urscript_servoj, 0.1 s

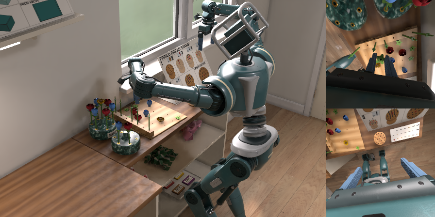R joints 134 42 -90 108 -49 107 -109, 331 -160 390, 0 0 -100, 0 -100 0, 110. L joints 111 47 -110 96 -76 84 -78, 485 243 172, 0 -1 -100, 83 -55 1, 23. Torso joints 358. Base. Camera -733 1637 1229, 52 -69 -51, -80 -61 1
servoj([2.3326, 0.7411, -1.5771, 1.8769, -0.8595, 1.8608, -1.8983]) # right
rq_move(0) # right
servoj([1.9347, 0.8256, -1.9223, 1.6743, -1.3286, 1.4618, -1.3617]) # left
rq_move(202) # left
set_torso([0.358])
set_base([0.000, 0.000, 0.0000])

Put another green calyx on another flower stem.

servoj([2.3331, 0.7420, -1.5766, 1.8779, -0.8590, 1.8611, -1.8978]) # right
servoj([1.9234, 0.8033, -1.9040, 1.5639, -1.3236, 1.4911, -1.5388]) # left
rq_move(254) # left
set_base([0.000, 0.000, 0.0001])
